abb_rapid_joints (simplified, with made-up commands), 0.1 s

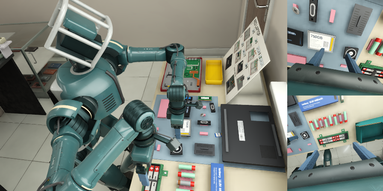R joints 114 70 -81 113 -68 115 -131, 351 -325 254, -1 0 -100, 0 -100 0, 110. L joints 87 10 -87 96 88 -93 86, 399 -32 67, 0 1 -100, 1 -100 -1, 68. Torso joints 262. Base. Camera 507 -690 866, -26 71 -66, 97 21 -15
T_ROB_R: MoveAbsJ [114.3,70.2,-81.3,113.3,-68.0,115.4,-131.2], v10, fine, tool0;
T_ROB_R: g_MoveTo 110.0;
T_ROB_L: MoveAbsJ [87.0,10.2,-86.6,96.1,87.6,-93.5,86.3], v10, fine, tool0;
T_ROB_L: g_MoveTo 67.6;
Set_torso [262.5];
Set_base [0.0,0.0,0.0];

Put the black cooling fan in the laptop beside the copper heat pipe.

T_ROB_L: MoveAbsJ [86.3,2.1,-86.7,89.3,86.4,-93.1,92.1], v400, fine, tool0;
Set_base [-0.1,-0.1,0.0];
